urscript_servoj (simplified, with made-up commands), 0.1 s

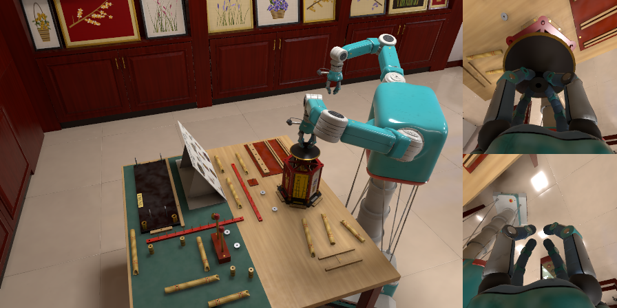R joints 98 105 -89 129 -71 86 -6, 317 -401 333, 0 0 -100, -67 -74 0, 21, tips 0 -17 123, 17 0 123, 0 17 123, -17 0 123. L joints 104 49 -89 111 -74 78 42, 399 118 300, 2 2 -100, 80 -61 1, 22, tips 0 16 123, 19 0 123, 0 -19 123, -16 0 123. Torso joints 528. Base. Camera 346 1419 1178, 24 -77 -59, -96 -29 -2
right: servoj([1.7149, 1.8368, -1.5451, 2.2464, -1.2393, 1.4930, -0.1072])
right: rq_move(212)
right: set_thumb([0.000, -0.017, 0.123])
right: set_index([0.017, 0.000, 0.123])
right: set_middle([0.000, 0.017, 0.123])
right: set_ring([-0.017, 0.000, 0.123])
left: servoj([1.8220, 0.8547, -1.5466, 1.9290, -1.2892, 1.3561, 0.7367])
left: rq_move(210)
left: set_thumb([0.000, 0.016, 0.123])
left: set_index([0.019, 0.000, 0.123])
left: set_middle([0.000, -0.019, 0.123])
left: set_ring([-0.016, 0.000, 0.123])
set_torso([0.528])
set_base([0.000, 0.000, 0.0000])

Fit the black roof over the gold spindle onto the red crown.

right: servoj([1.7146, 1.8370, -1.5453, 2.2458, -1.2389, 1.4928, -0.1081])
right: rq_move(211)
right: set_index([0.017, 0.000, 0.122])
left: servoj([1.8049, 0.8384, -1.5604, 1.9300, -1.3185, 1.3383, 0.7508])
left: rq_move(240)
left: set_thumb([0.000, 0.002, 0.116])
left: set_index([-0.002, -0.001, 0.112])
left: set_middle([0.002, 0.002, 0.113])
left: set_ring([0.002, -0.001, 0.114])
set_base([0.000, 0.000, 0.0003])
